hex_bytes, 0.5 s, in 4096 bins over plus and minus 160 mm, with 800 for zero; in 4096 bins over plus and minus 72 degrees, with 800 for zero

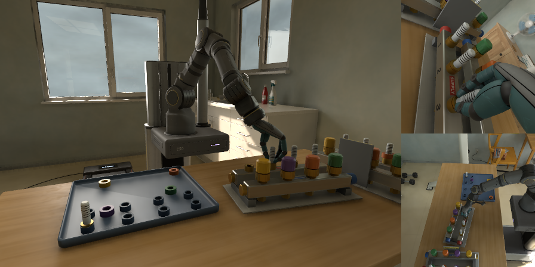R 206 214 651, 0 100 0, 91 0 -42, 7, tips 13 29 104, 21 47 105, 5 50 105. Base. Camera 307, 0 21 98, 100 0 0

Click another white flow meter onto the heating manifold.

6C67054607FE7FE876C507FF77780F810898808801878809800800800
